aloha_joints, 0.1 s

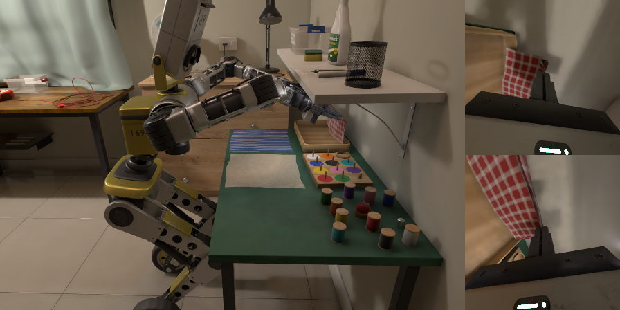R joints 109 -10 -115 68 46 -67 10, 638 86 857, 92 -6 -38, 38 -3 93, 2. L joints 114 54 -121 99 -148 36 -9, 648 275 855, 92 -5 -38, 38 -3 93, 2. Torso joints 174. Base. Camera 246 -1012 1212, -1 91 -42, 100 0 -3
[1.989, 0.936, -2.114, 1.728, -2.583, 0.634, -0.149, 0.02, 1.895, -0.166, -2.008, 1.183, 0.809, -1.177, 0.181, 0.02, 0.174, 0.000, 0.000, 0.000]

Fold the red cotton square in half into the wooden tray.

[1.971, 0.895, -2.116, 1.662, -2.578, 0.604, -0.146, 0.01, 1.873, -0.175, -2.019, 1.124, 0.796, -1.134, 0.161, 0.00, 0.174, 0.000, 0.000, 0.000]
